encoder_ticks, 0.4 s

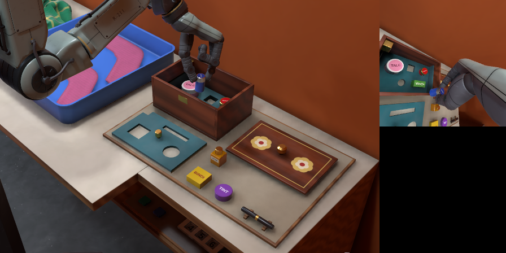R joints -16 -8 117 -30 -88 18, 467 4 185, -17 -31 -94, 97 -24 -9, 10, tips 19 35 148, 21 72 150, 8 54 75, -13 51 67. Torso joints 834. Camera -92 -892 891, 39 67 -64, 86 -51 0
1866,1956,3384,1707,1050,2253,10,19,35,148,21,72,150,8,54,75,-13,51,67,834

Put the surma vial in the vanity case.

1726,2020,3258,1602,971,2527,0,21,45,146,22,62,147,8,54,76,-13,51,68,834
